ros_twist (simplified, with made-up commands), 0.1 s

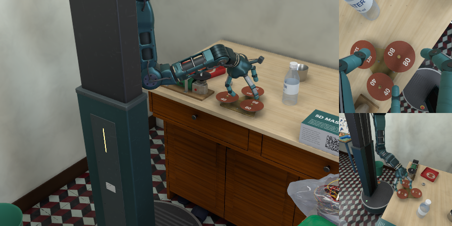R 397 -253 115, 32 -24 -92, -94 2 -33, 109, tips 0 -63 152, 54 31 152, -54 31 153. Base. Camera -1111 -1014 1014, 68 52 -51, 59 -80 -3

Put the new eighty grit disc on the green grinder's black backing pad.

twist: {linear: {x: 0.011, y: -0.001, z: -0.014}, angular: {x: 0.06, y: 0.18, z: 0.09}}
gripper: {position: 0.110}
thumb: {thumb_x: 0.000, thumb_y: 0.000, thumb_z: 0.000}
index: {index_x: 0.000, index_y: 0.000, index_z: 0.000}
middle: {middle_x: 0.000, middle_y: 0.000, middle_z: 0.000}
cmd_vel: {linear: {x: 0.000, y: 0.000}, angular: {z: 0.00}}
